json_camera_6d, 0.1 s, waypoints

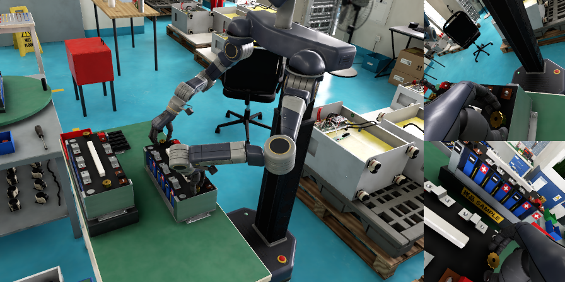R -216 1 1482, -5 84 54, -86 24 -45, 33, tips 12 23 124, 24 70 125, 6 71 125, -10 39 61, -21 39 55. L -58 170 1243, -5 84 54, -33 50 -80, 32, tips 18 -23 124, 24 -70 125, 6 -70 125, -10 -41 60, -22 -41 54. Base. Camera 962, 6 -83 -55
{"right": {"position": [-0.216, 0.001, 1.482], "rotation": [0.505, 0.489, -0.712, -0.862, 0.237, -0.449], "gripper": 0.033, "thumb": [0.012, 0.023, 0.124], "index": [0.024, 0.070, 0.125], "middle": [0.006, 0.071, 0.125], "ring": [-0.010, 0.039, 0.061], "little": [-0.021, 0.039, 0.055]}, "left": {"position": [-0.058, 0.170, 1.243], "rotation": [0.942, 0.223, -0.252, -0.332, 0.495, -0.803], "gripper": 0.032, "thumb": [0.018, -0.023, 0.124], "index": [0.024, -0.070, 0.125], "middle": [0.006, -0.070, 0.125], "ring": [-0.010, -0.041, 0.060], "little": [-0.022, -0.041, 0.054]}, "base": [0.000, 0.000, 0.000]}

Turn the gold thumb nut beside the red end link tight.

{"right": {"position": [-0.215, 0.001, 1.483], "rotation": [0.902, 0.267, -0.338, -0.428, 0.472, -0.771], "gripper": 0.033, "thumb": [0.013, 0.023, 0.124], "index": [0.024, 0.071, 0.125], "middle": [0.006, 0.071, 0.125], "ring": [-0.010, 0.041, 0.064], "little": [-0.021, 0.039, 0.059]}, "left": {"position": [-0.058, 0.170, 1.243], "rotation": [0.966, -0.088, 0.242, 0.250, 0.545, -0.800], "gripper": 0.032, "thumb": [0.016, -0.023, 0.124], "index": [0.024, -0.071, 0.125], "middle": [0.006, -0.070, 0.125], "ring": [-0.010, -0.041, 0.064], "little": [-0.022, -0.040, 0.059]}, "base": [0.000, 0.000, -0.001]}
